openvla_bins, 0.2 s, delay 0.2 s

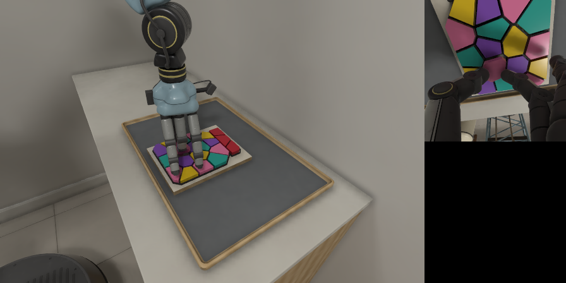R -90 -4 602, -2 78 62, 30 59 -74, 18, tips 0 -22 176, 30 95 176, 0 20 179, -30 108 171. Camera 444, 2 -79 -62

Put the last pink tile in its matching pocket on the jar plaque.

127 134 131 128 128 128 6 128 126 129 128 128 128 128 130 130 128 128 128
